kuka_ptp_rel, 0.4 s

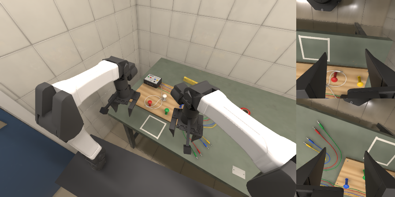R joints 49 23 72 85 95 45, 273 -33 160, 5 -6 -100, -6 100 -6, 75. L joints 5 0 100 81 88 7, 285 272 164, -2 -3 -100, -3 100 -2, 75. Camera 25 29 670, 60 24 -77, 38 -93 0

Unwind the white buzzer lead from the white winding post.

R: PTP_REL {A1 -1.43, A2 -2.28, A3 3.19, A4 -0.82, A5 0.01, A6 -1.42}
L: PTP_REL {A1 1.31, A2 2.41, A3 -2.18, A4 -1.17, A5 0.25, A6 0.38}
L: GRIP(50.0)
